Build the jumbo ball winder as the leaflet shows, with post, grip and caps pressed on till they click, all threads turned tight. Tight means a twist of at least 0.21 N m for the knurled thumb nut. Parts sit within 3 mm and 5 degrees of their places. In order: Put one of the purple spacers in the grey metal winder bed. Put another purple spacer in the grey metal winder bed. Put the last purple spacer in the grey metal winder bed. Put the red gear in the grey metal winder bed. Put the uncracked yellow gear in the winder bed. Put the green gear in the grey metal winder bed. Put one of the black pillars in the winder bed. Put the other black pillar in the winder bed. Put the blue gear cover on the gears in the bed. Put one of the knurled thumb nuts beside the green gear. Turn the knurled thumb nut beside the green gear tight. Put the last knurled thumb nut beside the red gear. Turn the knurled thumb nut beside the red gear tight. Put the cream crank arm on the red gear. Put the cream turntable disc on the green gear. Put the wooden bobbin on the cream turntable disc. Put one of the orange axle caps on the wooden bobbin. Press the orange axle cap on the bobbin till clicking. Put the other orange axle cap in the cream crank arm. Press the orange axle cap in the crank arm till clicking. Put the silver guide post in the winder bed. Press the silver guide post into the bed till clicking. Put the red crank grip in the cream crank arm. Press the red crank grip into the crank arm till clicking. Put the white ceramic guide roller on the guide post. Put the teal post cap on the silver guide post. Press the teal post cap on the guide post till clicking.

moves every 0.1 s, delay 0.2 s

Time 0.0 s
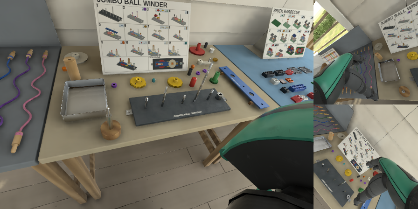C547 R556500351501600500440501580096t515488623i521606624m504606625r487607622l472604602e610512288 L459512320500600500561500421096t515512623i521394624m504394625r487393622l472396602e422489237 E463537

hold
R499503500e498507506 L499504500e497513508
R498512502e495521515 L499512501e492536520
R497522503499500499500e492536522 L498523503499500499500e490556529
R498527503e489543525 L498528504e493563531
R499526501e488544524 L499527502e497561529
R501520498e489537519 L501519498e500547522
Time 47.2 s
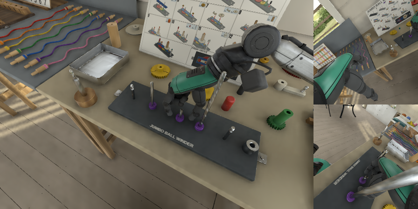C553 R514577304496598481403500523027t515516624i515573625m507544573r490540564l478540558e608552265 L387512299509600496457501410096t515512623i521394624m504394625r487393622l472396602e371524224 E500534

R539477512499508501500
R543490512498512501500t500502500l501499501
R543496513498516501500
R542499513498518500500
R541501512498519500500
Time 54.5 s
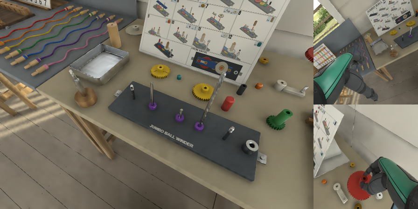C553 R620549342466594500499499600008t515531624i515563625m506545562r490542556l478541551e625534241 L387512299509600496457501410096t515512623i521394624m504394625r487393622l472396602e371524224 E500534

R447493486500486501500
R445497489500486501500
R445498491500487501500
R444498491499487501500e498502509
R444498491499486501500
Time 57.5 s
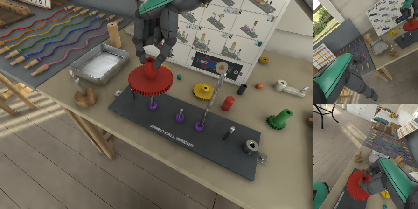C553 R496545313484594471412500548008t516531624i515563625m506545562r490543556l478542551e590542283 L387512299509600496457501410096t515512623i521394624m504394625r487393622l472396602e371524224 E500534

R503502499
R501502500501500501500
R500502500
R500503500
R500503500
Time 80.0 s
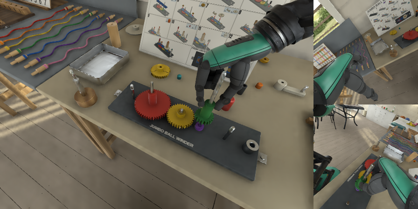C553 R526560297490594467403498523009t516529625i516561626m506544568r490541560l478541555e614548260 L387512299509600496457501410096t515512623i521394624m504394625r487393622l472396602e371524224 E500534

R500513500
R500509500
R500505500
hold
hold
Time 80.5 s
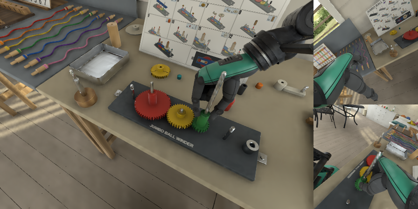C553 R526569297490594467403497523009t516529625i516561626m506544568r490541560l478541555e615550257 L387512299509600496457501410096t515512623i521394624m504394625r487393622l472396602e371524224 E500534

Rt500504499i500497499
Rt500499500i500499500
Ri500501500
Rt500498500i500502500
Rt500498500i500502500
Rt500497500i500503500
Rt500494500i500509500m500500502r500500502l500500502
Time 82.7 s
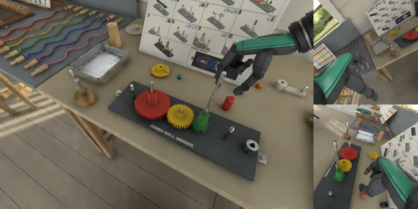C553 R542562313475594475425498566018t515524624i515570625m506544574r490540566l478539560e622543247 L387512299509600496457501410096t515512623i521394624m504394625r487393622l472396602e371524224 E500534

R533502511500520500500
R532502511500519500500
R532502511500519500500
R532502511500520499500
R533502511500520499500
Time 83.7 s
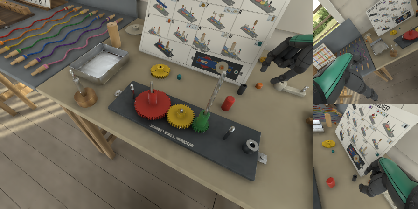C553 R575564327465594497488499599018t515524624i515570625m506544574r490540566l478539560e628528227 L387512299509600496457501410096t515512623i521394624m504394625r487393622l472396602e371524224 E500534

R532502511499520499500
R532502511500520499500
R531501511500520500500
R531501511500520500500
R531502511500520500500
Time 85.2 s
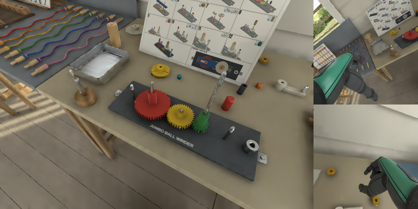C553 R624567347478594527579501561018t515524624i515570625m506544574r490540566l478539560e627534233 L387512299509600496457501410096t515512623i521394624m504394625r487393622l472396602e371524224 E500534

R531502512500520500500
R531502512500520500500
R530502512499519500500
R530503512499519499500
R530504513500520499500
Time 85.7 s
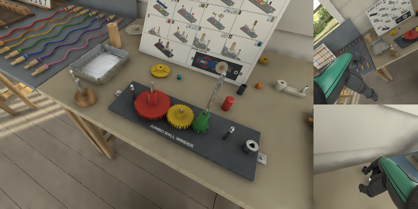C553 R640568353488594533595501530018t515524624i515570625m506544574r490540566l478539560e624540244 L387512299509600496457501410096t515512623i521394624m504394625r487393622l472396602e371524224 E500534

R527506511500517499500
R520509508500512499500
R512508505500506499500
R505505502
hold
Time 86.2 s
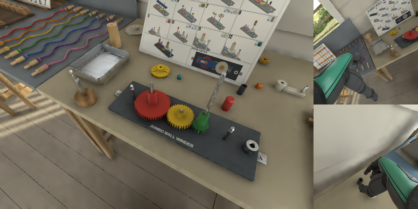C553 R653571358498594534600501504018t515524624i515570625m506544574r490540566l478539560e617543257 L387512299509600496457501410096t515512623i521394624m504394625r487393622l472396602e371524223 E500534

hold
R500499500
R500500500
R500506502
R499513504500501500500
R499515503
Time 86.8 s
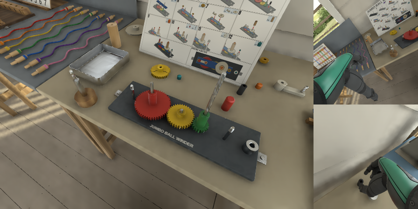C553 R654572359498594535600501503018t515524624i515570625m506544574r490540566l478539560e616544258 L387512299509600496457501410096t515512623i521394624m504394625r487393622l472396602e371524224 E500534

R499512501
R500509500
R500506500
R500504500
hold
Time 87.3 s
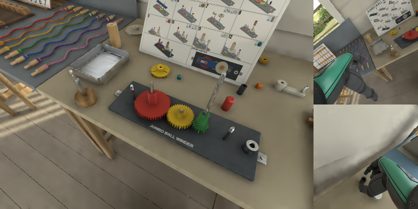C553 R653578360499594535600501502018t515524624i515570625m506544574r490540566l478539560e615546259 L387512299509600496457501410096t515512623i521394624m504394625r487393622l472396602e371524224 E500534

hold
R500499499t500502500i500497500
Rt500504500i500495500
Ri500495500
Rt500504500i500495500
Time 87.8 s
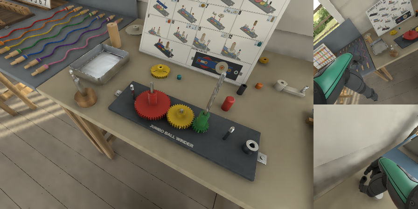C553 R653579360499594534600501502017t516525624i515569625m506544574r490540566l478539560e615546259 L387512299509600496457501410096t515512623i521394624m504394625r487393622l472396602e371524224 E500534

Rt499503500i500495500
Rt499503500i500495500
Rt499503500i500494500
Rt500504500i501494500
Rt501500500i500498499
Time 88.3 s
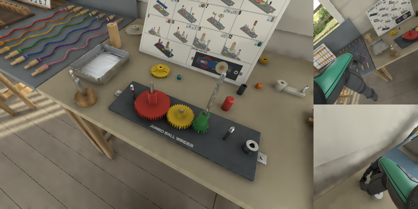C553 R653579360499594534600501502008t515530624i515561626m506544574r490540566l478539560e615546259 L387512299509600496457501410096t515512623i521394624m504394625r487393622l472396602e371524224 E500534

Rt501505499i501495498m500500499r500501499l501500499
Rt501507498i501493497m500500497r500500497l501501497
Rt500509498
Rt500508498m500500497r500500497l501500497
Rm500500497r500500497l500500498
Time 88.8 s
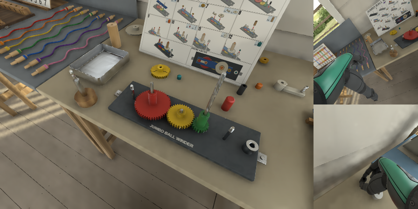C553 R653579360499594534600501502006t515530624i516559625m506544573r490540564l479539558e615546259 L387512299509600496457501410096t515512623i521394624m504394625r487393622l472396602e371524224 E500534

Rm500500497l500500498
Rm500500497r500500497l500500498
R500499500
R500498500m500500497r500501498l500501498
R500495500
R500493500
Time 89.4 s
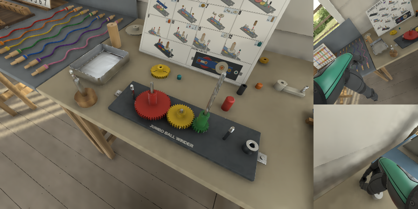C553 R653579360499594534600501502006t515531624i516559625m506544568r490540560l479540554e615546259 L387512299509600496457501410096t515512623i521394624m504394625r487393622l472396602e371524224 E500534

R494490498500497500500m500500498r500501499l500501499
R484488494500493500500
R474487490500488500500
R467490488500484500500r500501499e516492473
R463494487500482500500
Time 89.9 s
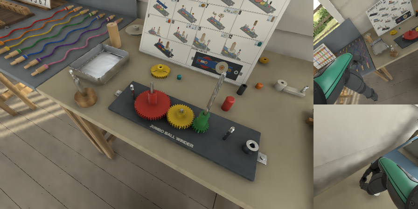C553 R651575359497594534600501506006t515531624i516559625m506545565r490541558l478541552e617545257 L387512299509600496457501410096t515512623i521394624m504394625r487393622l472396602e371524223 E500534

R461496486500481501500
R461496487500480501500
R461496487500480501500
R461496487500480501500
R461496487499480501500
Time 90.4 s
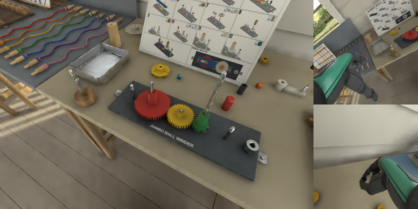C553 R630572352487594532592500539006t515531624i516559625m506545565r490542557l478541552e624541243 L387512299509600496457501410096t515512623i521394624m504394625r487393622l472396602e371524224 E500534

R462496487499480500500
R462496487500480500500
R461496487500480501500
R461496487500480501500
R461496487500480501500
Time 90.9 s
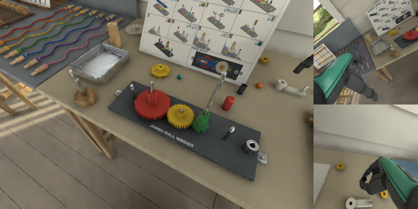C553 R611570345478594525574499567006t515531624i516559625m506545565r490542557l478541552e627535234 L387512299509600496457501410096t515512623i521394624m504394625r487393622l472396602e371524224 E500534

R461496488500480500500
R461496488500480500500
R461496488500480501500
R462496487500480501500
R461496487500481500500
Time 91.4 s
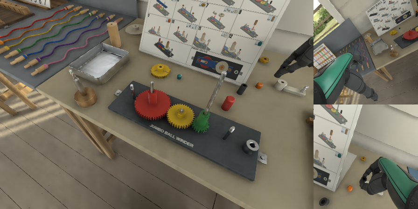C553 R593569338471594517550500587006t515531624i516559625m506545565r490542557l478541552e628531230 L387512299509600496457501410096t515512623i521394624m504394625r487393622l472396602e371524224 E500534

R461496488500481500500
R460496488499480501500
R461497488499480501500
R461498488500481500500
R465501489500483500500
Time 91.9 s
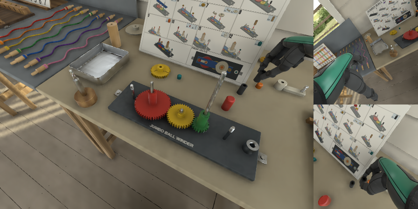C553 R571567331467594504514501599006t515531624i516559625m506545565r490542557l478541552e628532231 L387512299509600496457501410096t515512623i521394624m504394625r487393622l472396602e371524224 E500534

R471505491500487500500
R482507494500493501500
R492504497e499499502
R498501499500499500500e501496499
Re501497499
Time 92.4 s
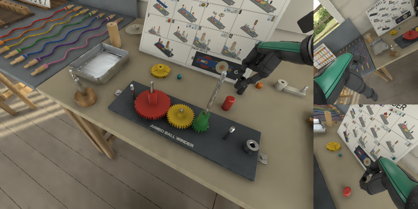C553 R557568326467594497492500600006t515531624i516559625m506545565r490542557l478541552e626537235 L387512299509600496457501410096t515512623i521394624m504394625r487393622l472396602e371524224 E500534

R500500500500500500500
B499499500
B493497500
B482494499
B469490498
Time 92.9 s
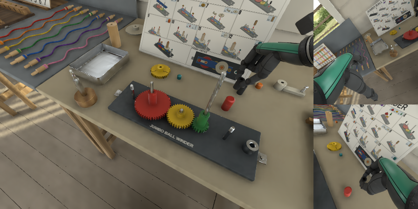C553 R557569326467594497492500600006t515531624i516559625m506545565r490542557l478541552e626536235 L387512299509600496457500410096t515512623i521394624m504394625r487393622l472396602e371524224 E500534

B456485497
B447481496
B440479496
B437478496
B437478496
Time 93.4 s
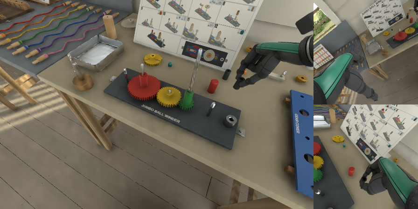C553 R557569326467594497492500600006t515531624i516559625m506545565r490542557l478541552e625536239 L387512299509600496457501410096t515512623i521394624m504394625r487393622l472396602e370524226 E500534

B441480496
B447482496
B456485497
B468489498
B482494499
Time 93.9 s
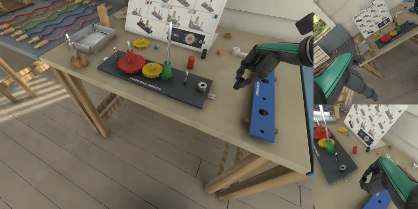C552 R557569326467594497492500600006t515531624i516559625m506545565r490542557l478541552e625536239 L387512299509600497457501410096t515512623i521394624m504394625r487393622l472396602e370524226 E500534

B494495499
B502487499
B507474498
B510460497
B512449497
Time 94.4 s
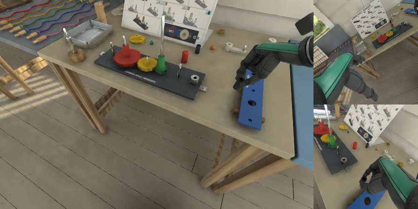C553 R557568326467594497492500600006t515531624i516559625m506545565r490542557l478541552e628536236 L387513299509599497457501410096t515512623i521394624m504394625r487393622l472396602e373524224 E500534

B513441496
B514437496
B515437495
B514439496
B513445496
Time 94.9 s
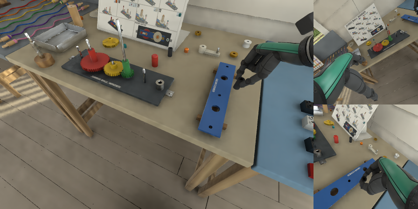C553 R557569326467594497492500600006t515531624i516559625m506545565r490542557l478541552e623536235 L387512299509600496457501410096t515512623i521394624m504394625r487393622l472396602e368524223 E500534

B510454497
B508467498
B504481499
hold
hold
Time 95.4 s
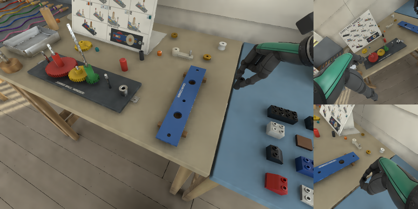C553 R557569326466594497492500600006t515531624i516559625m506545565r490542557l478541552e624536235 L387512299508600496457500410096t515512623i521394624m504394625r487393622l472396602e369524223 E500534

hold
hold
hold
Rt499508498i501494499
hold
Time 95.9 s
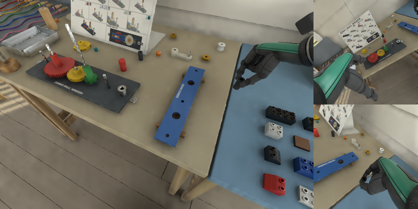C553 R557569326467594497492500600006t515531624i516559625m506545565r490542557l478541552e626536235 L387512299509600496457501410096t515512623i521394624m504394625r487393622l472396602e371524224 E500534

hold
hold
hold
R493495500
R485490501
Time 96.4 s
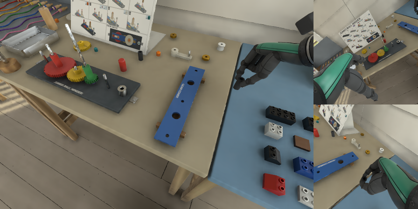C553 R557569326467594497492500600005t514532624i516560626m506544564r490542557l478541552e626536235 L387512299509600496457501410096t515512623i521394624m504394625r487393622l472396602e371524224 E500534

R471488502
R461491503
R451494503
R448495504
R446495504t501506498i501492497
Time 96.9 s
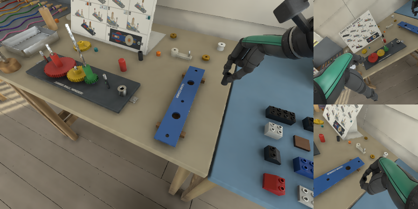C553 R545565327467594497492500600005t514532624i516560626m506544564r490542557l478541552e623541244 L387512299509600496457501410096t515512623i521394624m504394625r487393622l472396602e371524224 E500534

R446495503e468512544
R446495503
R446495504
R446495504t501508498i501494498
R446495503
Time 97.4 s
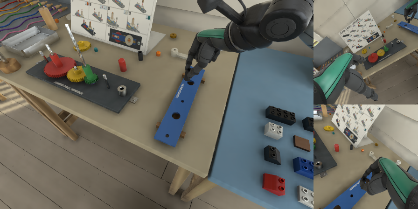C553 R518562328466594497492500600006t514531624i516559625m506544564r490542557l478541552e608550266 L387512299509600496457501410096t515512623i521394624m504394625r487393622l472396602e371524224 E500534

R446495503
R446495503e456494528
R447495504
R447495504
R448495503500500500500
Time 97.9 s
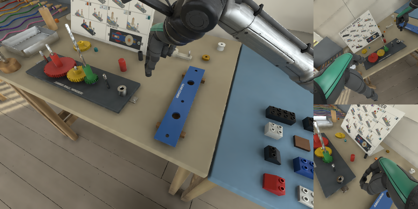C553 R491560330466594497492500600005t515531624i516559625m506544564r490542557l478541552e586551283 L387512299509600496457500410096t515512623i521394624m504394625r487393622l472396602e371524224 E500534

R450496503
R455498503
R463500503e468492506
R474503502
R485506501
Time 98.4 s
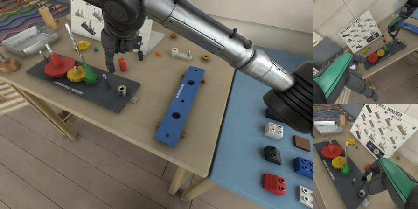C553 R466558332467594497492501600005t515531624i516559625m506544564r490542557l478541552e563547291 L387512299509600496457501410096t515512623i521394624m504394625r487393622l472396602e372524224 E500534

R494505500
R498502500
hold
hold
hold
R502502500
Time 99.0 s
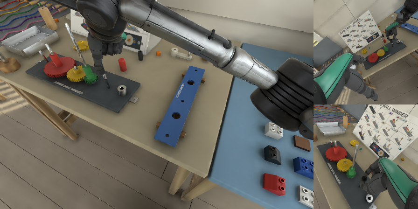C553 R460560332466594497492501600005t515531624i516559625m506544564r490542557l478541552e556546292 L387512299509600496457501410096t515512623i521394624m504394625r487393622l472396602e371524224 E500534

R502504501
R502504501
R501503500
R500503499
R500504500
R500504500
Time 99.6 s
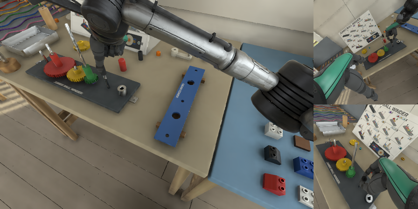C553 R461562332466594497492500600005t515531624i516559625m506544564r490542557l478541552e557547291 L387512299509600496457501410096t515512623i521394624m504394625r487393622l472396602e371524224 E500534

R500503500
hold
hold
hold
R501506500500500499500
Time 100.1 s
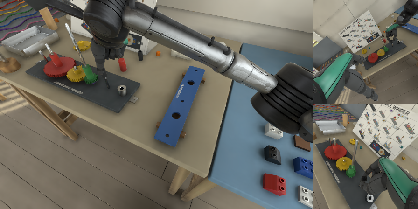C553 R460563332466594497492501600005t515531624i516559625m506544564r490542557l478541552e557548291 L387512299509600496457501410096t515512623i521394624m504394625r487393622l472396602e371524224 E500534

R501513500
R500520500
R500521499
R500520499
R500516499
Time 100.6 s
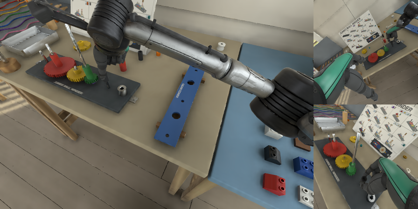C553 R460569332467594497492501600005t515531624i516559625m506544564r490542557l478541552e558550290 L387512299509600496457501410096t515512623i521394624m504394625r487393622l472396602e371524224 E500534

R500512500
R500508500
hold
hold
Rt502507498
